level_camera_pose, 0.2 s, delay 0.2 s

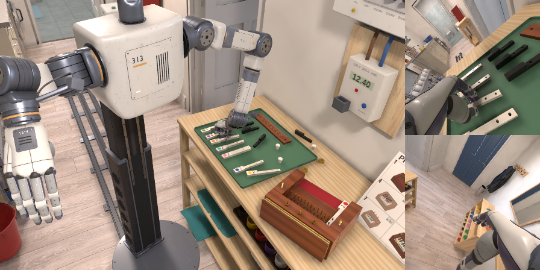R -282 479 440, 0 100 0, 37 0 -93, 96, tips 15 -12 123, 21 106 124, 4 106 125, -13 107 122, -28 104 102. L 120 1033 1309, -2 100 4, 46 4 -89, 7, tips 14 -33 124, 24 -54 126, 7 -57 125, -10 -40 62, -21 -39 56. Base. Camera 1056, 0 61 79, 100 0 0
R429620360500600500537500407096t500500500i500500500m500500500r500500500l500500500 L530758577498600504546504411007t500500500i500500500m500500500r500500500l500500500 B500500500

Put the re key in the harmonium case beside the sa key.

L530741577499600503545503411000t502481493i497509496m499508497r500500496l500499497
